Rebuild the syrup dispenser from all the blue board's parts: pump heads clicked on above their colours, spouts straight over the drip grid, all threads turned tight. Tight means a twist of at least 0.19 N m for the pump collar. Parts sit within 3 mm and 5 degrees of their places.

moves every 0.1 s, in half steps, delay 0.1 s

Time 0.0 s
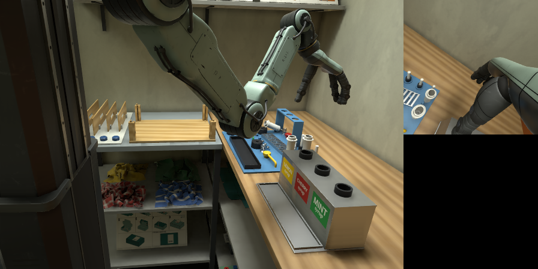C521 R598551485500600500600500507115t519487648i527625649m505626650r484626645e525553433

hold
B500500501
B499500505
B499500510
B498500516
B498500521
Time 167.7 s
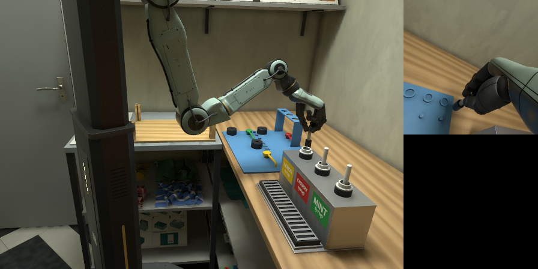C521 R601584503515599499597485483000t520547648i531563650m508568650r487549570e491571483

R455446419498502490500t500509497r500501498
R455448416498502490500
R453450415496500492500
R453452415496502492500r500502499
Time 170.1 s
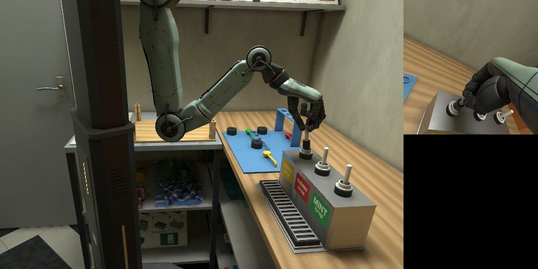C521 R582569462518598498596482480000t520547648i531563650m508568649r487552567e476574474

R514516499503500515500
R508526499
R503528500500500503500
R498522499
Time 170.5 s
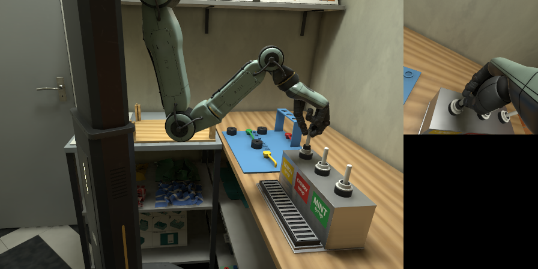C521 R584573462509600500598491480000t520547648i531563650m508568649r487552567e483573473

R498512499t498508497
R500504500
hold
hold
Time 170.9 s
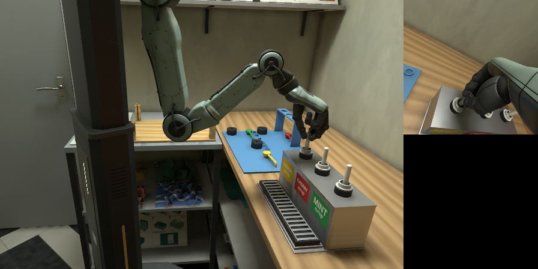C521 R584575462508600499598492480000t520547648i531563650m508568649r487552567e482574473

R500500500t499507498i499498499m500496498
Rt500502499i500499499m500499499
R500502500t500499500i500501500m500501500
hold
Rt500499500i500501500m500501500
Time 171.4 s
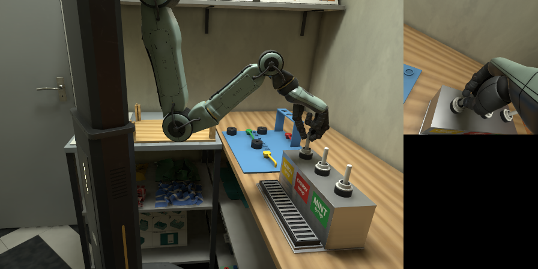C521 R584576462508600499598492480001t520546648i531564650m508569650r487552567e481574473

Rt500499500i500501500m500501500
R500498500t500497500i500504500m500503500
R500496500t500493500i501511500m500507500r500498503
Rt500490500i501514500m500512500r500497507
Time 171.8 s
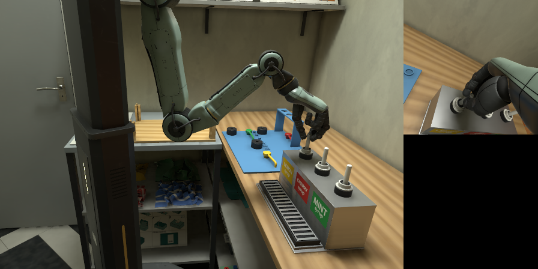C521 R584576462508600499598492480006t520544648i531566650m507571650r487552567e481574473

R500494500t500488500i499516499m501514500r500497508
R499476502t500488500i499512500m501512500r500498508
R498460509t500488500i499510500m500510500r500499506
R494472536t500488500i500509500m500509500
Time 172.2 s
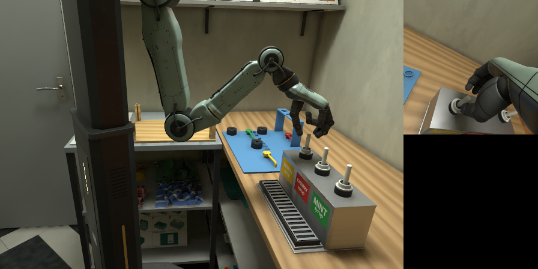C521 R584573462509600499598491480032t520532648i531582649m508585650r487549575e483573473

R487496567t500488500i500510500m500510500r500500502
R482518586i500508500m500507500
R479530592m500503500
R479536592500498503500m500499500
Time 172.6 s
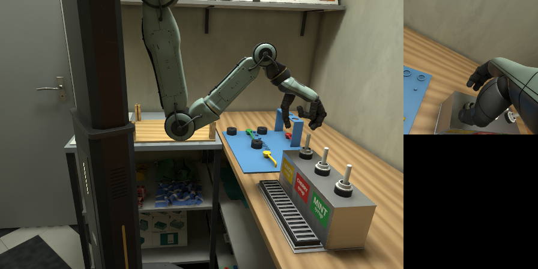C521 R581572477509600499598491480059t520518648i531595650m508597650r487548579e482574476

R482540589
R485542588
R482544589
R480542587502500501500
